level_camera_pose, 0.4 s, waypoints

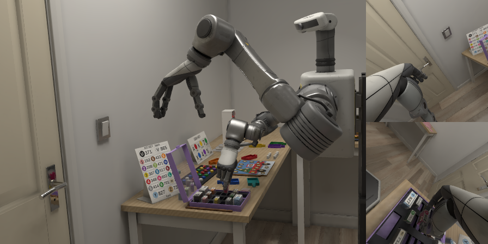R 148 528 1640, -13 97 20, -41 13 -90, 18, tips 15 27 134, 17 74 135, 7 49 68, -11 46 61. L -13 154 1127, 0 100 0, 93 0 -38, 104, tips 9 10 133, 25 -112 135, 7 -113 135, -11 -113 131. Base. Camera 609, -1 16 99, 100 6 0
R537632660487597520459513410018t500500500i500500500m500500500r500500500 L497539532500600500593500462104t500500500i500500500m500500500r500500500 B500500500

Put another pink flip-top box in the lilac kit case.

R537634661488597520459513410002t500512497i500490497
